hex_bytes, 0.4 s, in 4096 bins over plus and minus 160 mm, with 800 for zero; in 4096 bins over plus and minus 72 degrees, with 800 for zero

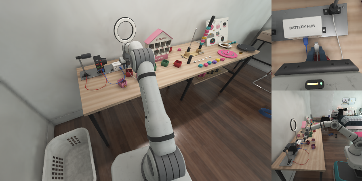R -92 550 837, -15 93 33, 90 0 43, 16. Camera 608, 0 72 70, 100 0 0

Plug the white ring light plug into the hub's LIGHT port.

8037FB817800800800FFF
